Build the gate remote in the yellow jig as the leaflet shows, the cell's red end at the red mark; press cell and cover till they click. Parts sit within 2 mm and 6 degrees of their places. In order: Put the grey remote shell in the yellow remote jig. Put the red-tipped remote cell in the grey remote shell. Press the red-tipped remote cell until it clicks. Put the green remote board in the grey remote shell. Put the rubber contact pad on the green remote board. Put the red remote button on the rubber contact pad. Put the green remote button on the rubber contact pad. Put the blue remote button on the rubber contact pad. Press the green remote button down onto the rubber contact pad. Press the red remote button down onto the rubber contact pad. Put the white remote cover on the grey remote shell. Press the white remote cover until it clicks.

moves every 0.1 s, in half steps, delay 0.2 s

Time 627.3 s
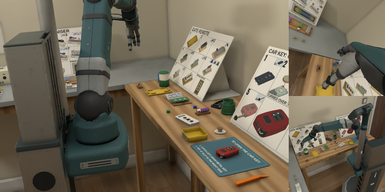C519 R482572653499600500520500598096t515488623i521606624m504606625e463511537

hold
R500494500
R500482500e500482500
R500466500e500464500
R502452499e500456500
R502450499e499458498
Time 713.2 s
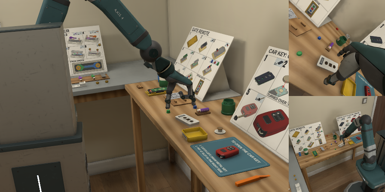C519 R528610552497600499596503526059t515497624i515597625m507543574e444492525

R510502594514500498500
R507502597514500501500
R502502598514500501500
R497502598514500501500
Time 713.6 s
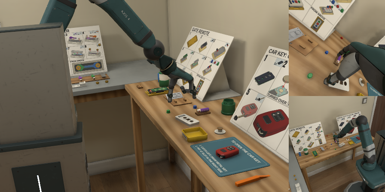C519 R530610570497600508597501526059t515497624i515597625m507543574e447495530

R493502596514500501500
R490502596514500501500
R487502593513498502500
R485502584513498502500
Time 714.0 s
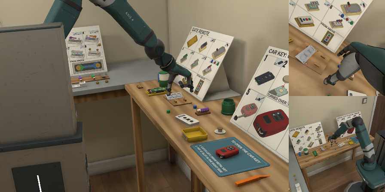C519 R529611593495598520596499526059t515497624i515597625m507543574e450499540

R485506571511500501500
R486510557510500502500
R490516538
R494522518
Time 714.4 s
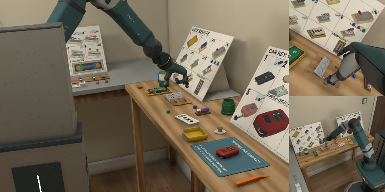C519 R527612609493596527596499527059t515497624i515597625m507543574e451502546

R498514507
hold
R498500501
hold
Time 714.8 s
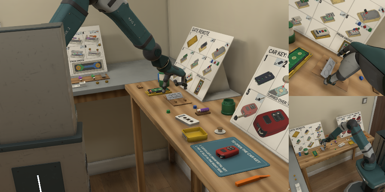C519 R526615612493596528596499527059t515497624i515597625m507543574e452504548

R500504500500500500500
R498514504
R496524511500498500500
R498528510
R498526504
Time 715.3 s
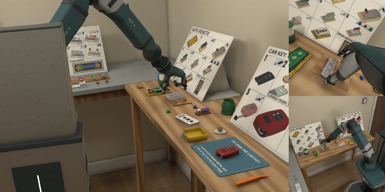C519 R526616612493596528596499527059t515497624i515597625m507543574e453505549

R498522501
R498516501
R498510501
hold
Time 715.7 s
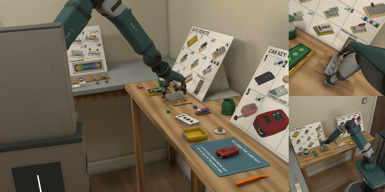C519 R525622613492596528596499528059t515497624i515597625m507543574e456508552

hold
Rt500505500i500494500
hold
hold
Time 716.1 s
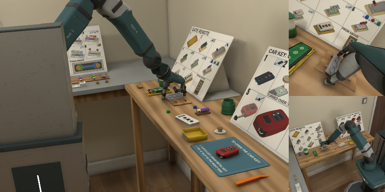C519 R525623613493596528596499528058t515497624i515597625m507543574e456508552

Rt499504500i500495500
Rt499505500i500499500
Rt500502500i500499500
Rt500504500i500495500
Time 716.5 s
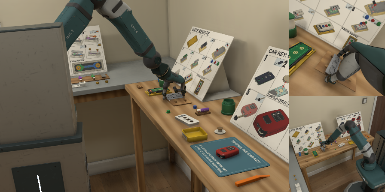C519 R525623613493596528596499528049t515503624i515590625m507543574e456508552

Rt501504500i501492500m500500497
Rt500505500
R500500500t500506500m500500497
Rt500507500m500500497
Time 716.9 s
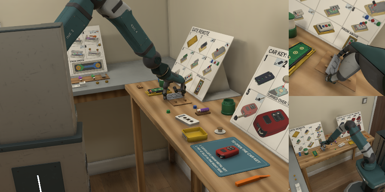C519 R525623613493596528596499528047t515504624i515588625m507543572e456508552

Rm500500497
Ri500494500m500500497
R500496500
R500482500t500505500
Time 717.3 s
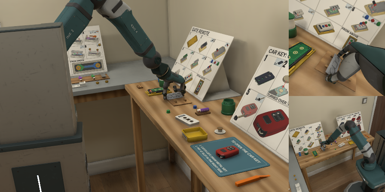C519 R525623613493596528596499528046t515505624i516588625m507543568e456508552

R500464497t500504500i500495500
R504450486499500498500i500496501
R509446471496500498500m500500501
R520462443492500497500t500503501i500497501
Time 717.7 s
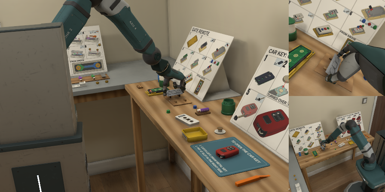C519 R526616612493596528596499528047t515504624i515588625m507543567e453505549

R526482420488500495500t500505500i500494500
R526496407486502496500t500506500
R523498404486502496500m500501499
R520500401486502496500
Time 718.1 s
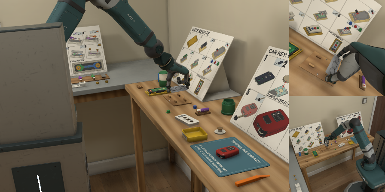C519 R530611596496598520596498528047t515504624i515588625m507543568e451500541

R516500399486500496500
R512500397485500497500i500494500m500500499
R509500397485500497500
R504500397485500497500
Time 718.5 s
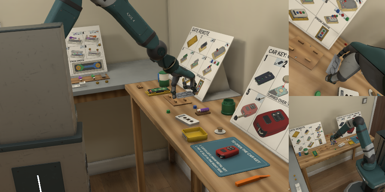C519 R534611575499599510596498527047t515504624i515588625m507544567e450497533

R499498398486500499500
R495500399484500500500
R491500397484500500500
R488500403484500500500i500495500
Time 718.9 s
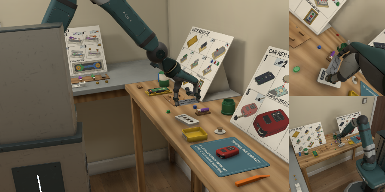C519 R533611553501600499596500527047t515504624i515587625m507544567e448494526

R486500410486500502500
R484500419489500502500
R484500432490500501500m500500501
R486500446491500502500t500505501i501496501
